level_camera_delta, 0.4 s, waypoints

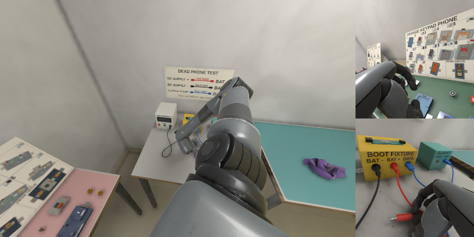R 85 690 508, -22 92 32, 85 2 53, 0, tips 16 35 107, 24 51 109, 6 45 64, -14 42 56. L -493 533 -263, -38 92 7, 73 25 64, 8, tips 18 -29 108, 25 -64 109, 6 -43 75, -13 -40 66. Base. Head -56 41. Camera 698, 0 65 76, 100 0 0

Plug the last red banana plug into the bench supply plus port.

R500486499t502504499i500496498m500500502r500499502 L500500499t500500500i500500500m500500500r500500500 B500500500 E500500
